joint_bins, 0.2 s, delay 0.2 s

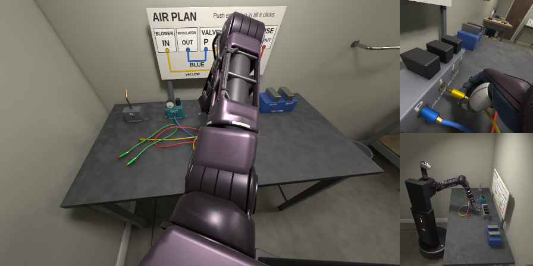R joints -10 119 -60 106 -114 45 13, 160 -633 47, 28 -36 -89, -90 -43 -10, 8, tips 14 28 104, 20 51 105, 5 46 104, -9 36 47, -18 35 43. Torso joints 662. Base. Head -71 48. Camera 75 -78 531, 22 -63 -74, -95 -32 0

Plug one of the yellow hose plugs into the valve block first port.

127 127 130 124 132 128 123 0 128 128 128 128 128 128 128 128 128 128 128 128 128 128 128 128 128 128 128 128 128
